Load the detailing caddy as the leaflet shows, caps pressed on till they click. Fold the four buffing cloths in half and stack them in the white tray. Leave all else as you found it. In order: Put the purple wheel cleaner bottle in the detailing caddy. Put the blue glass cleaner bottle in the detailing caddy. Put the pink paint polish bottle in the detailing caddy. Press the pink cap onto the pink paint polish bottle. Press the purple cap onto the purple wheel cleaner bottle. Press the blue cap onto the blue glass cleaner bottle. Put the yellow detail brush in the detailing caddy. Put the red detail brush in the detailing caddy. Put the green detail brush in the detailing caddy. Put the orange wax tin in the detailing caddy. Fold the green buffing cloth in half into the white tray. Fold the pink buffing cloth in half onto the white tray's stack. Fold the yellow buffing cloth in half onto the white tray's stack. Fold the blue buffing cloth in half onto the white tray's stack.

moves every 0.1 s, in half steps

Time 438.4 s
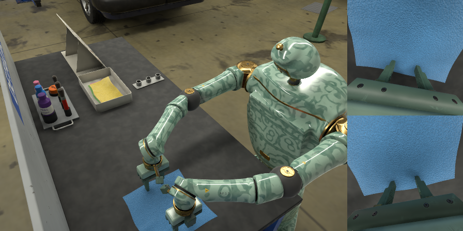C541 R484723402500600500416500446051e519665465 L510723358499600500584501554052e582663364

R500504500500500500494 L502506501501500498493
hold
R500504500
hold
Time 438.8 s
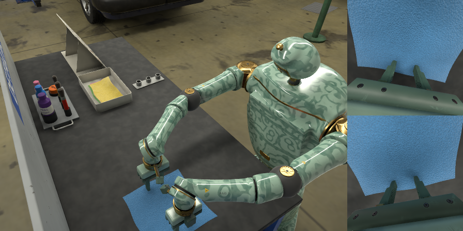C541 R484723402500600500416500446046e519665465 L510723358500600499584501554046e582663364

R500506500499500502495 L502508501501500498495
L502506501
R498504499
hold
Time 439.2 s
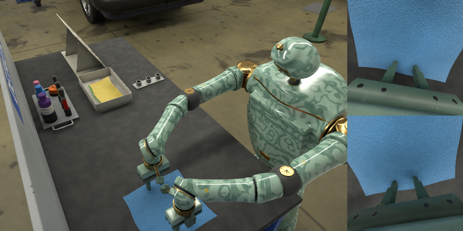C541 R484723402500600500416500446041e518665465 L510723358500600499584501554041e582663364

R498506499500500500494 L502508501501500498494
hold
R498504499 L502506501
hold
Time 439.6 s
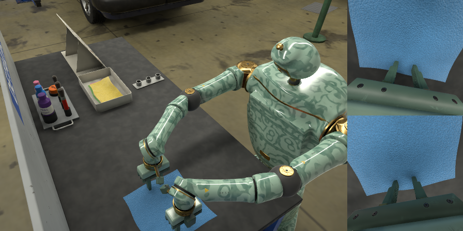C541 R484723402500600501416500446036e519665465 L510723358500600499584501554036e582663364

R498506499497500500495 L502506501501500498495
hold
hold
R498504499 L503508502
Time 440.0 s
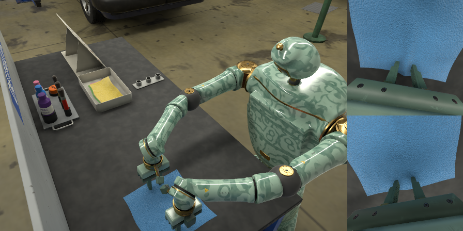C541 R484723402500600500416500446031e518665465 L510723358500600499584501554032e582663364

R498504499500500500494 L503508502501500498494
hold
R498506499 L502506501
hold
